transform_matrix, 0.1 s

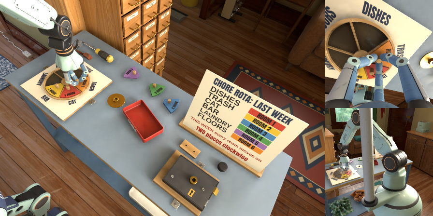R 495 154 39, 1 -3 -100, -8 -100 3, 8, tips 0 -12 146, 10 5 146, -11 6 146. Base. Camera 217 -438 724, 48 29 -83, 62 -78 8
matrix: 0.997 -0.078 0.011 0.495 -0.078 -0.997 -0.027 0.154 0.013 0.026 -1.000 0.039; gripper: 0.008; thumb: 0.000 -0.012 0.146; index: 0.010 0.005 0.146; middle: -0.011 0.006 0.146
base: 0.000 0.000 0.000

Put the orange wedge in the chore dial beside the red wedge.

matrix: 0.997 -0.078 0.000 0.494 -0.078 -0.997 -0.011 0.155 0.001 0.011 -1.000 0.039; gripper: 0.000; thumb: 0.000 -0.010 0.145; index: 0.007 0.003 0.145; middle: -0.008 0.004 0.145
